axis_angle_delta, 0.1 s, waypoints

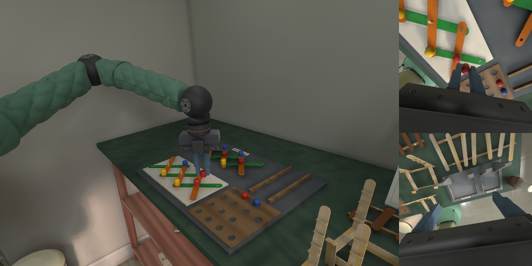R 679 -510 255, 0 0 -100, 0 -100 0, 110. L 646 106 72, 0 0 -100, 75 -66 1, 17. Base. Camera 309 -445 422, 49 80 -34, 83 -55 -9

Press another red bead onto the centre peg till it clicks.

right position: 0.0 -0.1 0.0
left position: -0.6 2.9 -0.1; rotation: 0.79 0.14 0.59 0.7; gripper: 0.0
base: 0.0 0.0 0.0
